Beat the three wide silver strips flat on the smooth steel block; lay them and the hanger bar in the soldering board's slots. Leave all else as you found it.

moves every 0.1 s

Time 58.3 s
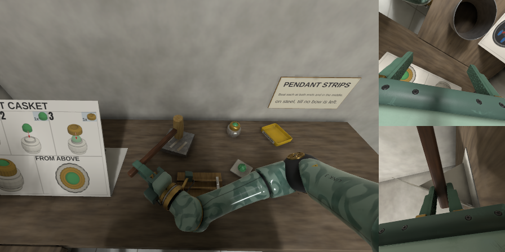C545 R459608318422492562497600508020e569591301 L394584261500600500404500471110e372506195 E485545

R503485499507500501500e502498502
R494542502477499496500e495506495
R497513499493500499500e498503497
R507455497525501503500e504492506
R503485499507500502500e502498501
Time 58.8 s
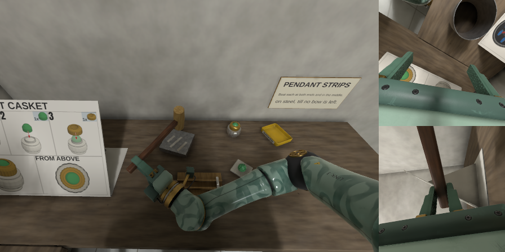C545 R460602318422485561495598518020e570589302 L394584261500600500404500471110e372506196 E485545

R494541502477499496500e495507495
R498513499493500499500e498504497
R507457496525501503500e504493506
R503486499507500502500e501498501
R494542502477500496500e495507495
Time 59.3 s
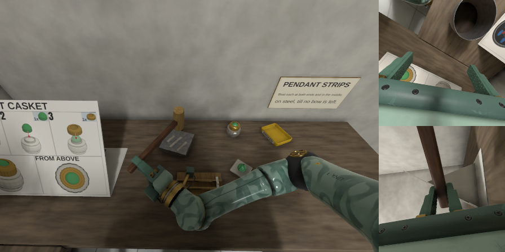C545 R458609318422493562496600507020e569590302 L393584261500600500404500471110e372506196 E485545

R497513500493500499500e497503497
R507450496529501504500e504491507
R510443495531500506500e506489508
R506474497e502495504
Re500500501
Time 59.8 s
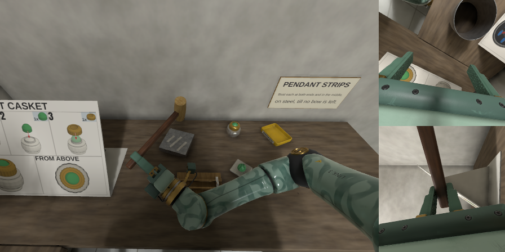C545 R460597317423477559493596528020e570588303 L393584261500600500404500471110e372506196 E485545

R499499500501500500500
R499506500498500499500
R493541502478500495500e495508493
R489567503463499492500e492511491
R497517500491500498500e498503497
